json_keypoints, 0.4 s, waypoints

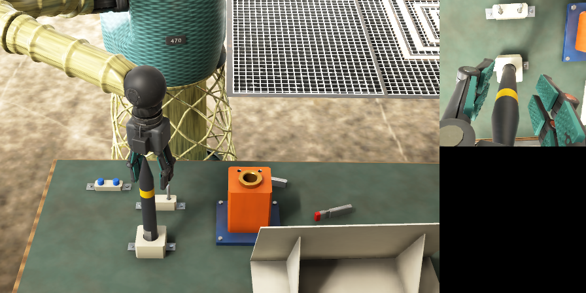R 820 -141 207, 0 0 -100, 52 86 0, 56. Base. Camera 1971 -217 1201, -77 15 -62, 19 98 0
{"arm": {"points": [820.5, -141.7, 327.2, 800.5, -173.7, 207.1, 839.8, -108.5, 207.3]}, "base": [0.0, 0.0, 0.000]}

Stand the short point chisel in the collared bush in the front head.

{"arm": {"points": [832.4, -148.9, 328.0, 813.1, -181.3, 207.8, 852.4, -116.1, 208.1]}, "base": [-0.2, 0.0, 0.000]}
